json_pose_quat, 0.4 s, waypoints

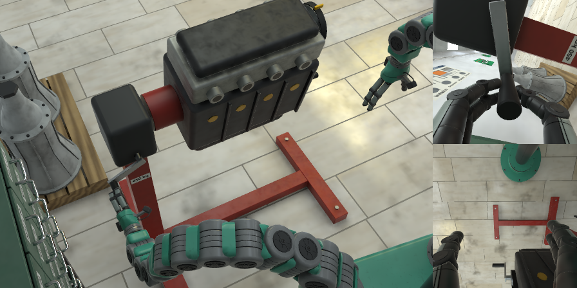R 513 -148 1154, 0 0 -100, -18 98 0, 126, tips 0 -75 146, 12 74 147, -12 74 147. L 612 752 885, 99 14 -1, 2 -23 -97, 16, tips 0 23 147, 12 -13 145, -12 -9 143. Camera -338 681 2337, 57 -17 -80, -32 -95 -2
{"right": {"position": [0.513, -0.148, 1.154], "rotation": [0.000, 0.089, -0.996, 0.000], "gripper": 0.126, "thumb": [0.000, -0.075, 0.146], "index": [0.012, 0.074, 0.147], "middle": [-0.012, 0.074, 0.147]}, "left": {"position": [0.612, 0.752, 0.885], "rotation": [0.474, -0.585, 0.401, -0.521], "gripper": 0.016, "thumb": [0.000, 0.023, 0.147], "index": [0.012, -0.013, 0.145], "middle": [-0.012, -0.009, 0.143]}}

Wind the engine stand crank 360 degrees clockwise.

{"left": {"position": [0.612, 0.750, 0.967], "rotation": [0.603, -0.448, 0.545, -0.372], "gripper": 0.002, "thumb": [0.000, 0.005, 0.140], "index": [0.012, -0.009, 0.144], "middle": [-0.012, -0.010, 0.143]}}
